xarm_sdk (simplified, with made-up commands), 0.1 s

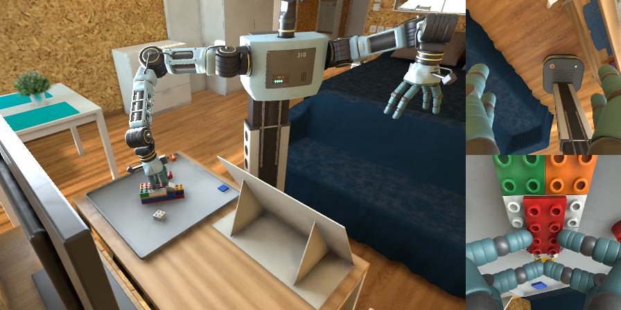R 227 -530 55, 0 24 -97, -100 1 0, 20, tips 19 -17 107, 19 20 107, -19 5 108, -19 -6 108. L 508 217 392, 0 0 -100, 0 -100 0, 112, tips 19 66 131, 19 -66 131, -19 -66 131, -19 66 131. Base. Camera 1164 -471 733, -83 19 -52, 23 97 -2
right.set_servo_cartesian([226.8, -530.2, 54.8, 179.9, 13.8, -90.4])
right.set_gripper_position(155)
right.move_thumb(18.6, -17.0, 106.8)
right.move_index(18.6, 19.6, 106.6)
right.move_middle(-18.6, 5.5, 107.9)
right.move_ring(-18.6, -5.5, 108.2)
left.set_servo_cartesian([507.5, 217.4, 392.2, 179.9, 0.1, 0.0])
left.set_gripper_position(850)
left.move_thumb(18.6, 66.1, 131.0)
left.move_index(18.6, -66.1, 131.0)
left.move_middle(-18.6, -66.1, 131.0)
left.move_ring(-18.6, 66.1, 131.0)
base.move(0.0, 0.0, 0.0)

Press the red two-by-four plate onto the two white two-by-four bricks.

right.set_servo_cartesian([226.1, -530.1, 57.1, 179.6, 15.0, -90.4])
right.set_gripper_position(192)
right.move_thumb(18.6, -20.0, 106.8)
right.move_index(18.6, 22.6, 107.6)
right.move_middle(-18.6, 8.5, 108.0)
right.move_ring(-18.6, -8.5, 108.2)
left.set_servo_cartesian([509.0, 214.5, 392.6, 180.0, 0.1, 0.0])
